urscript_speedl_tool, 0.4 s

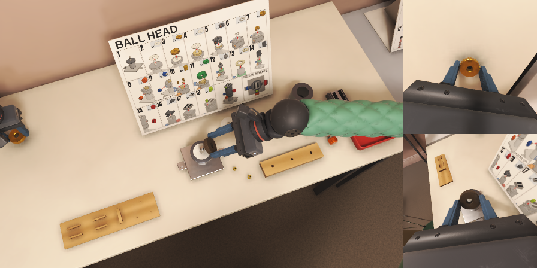R 36 840 309, -81 58 -10, -12 0 99, 44. L -532 919 368, 0 100 0, -94 0 -33, 45. Camera 950, 0 93 37, 100 0 0

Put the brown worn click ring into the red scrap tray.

speedl(in_tool([-0.078, 0.012, -0.149, -0.37, -0.35, 0.31]), a=5) # right
rq_move(180) # right
speedl(in_tool([0.072, -0.142, -0.107, 0.00, 0.00, 0.00]), a=5) # left
rq_move(164) # left
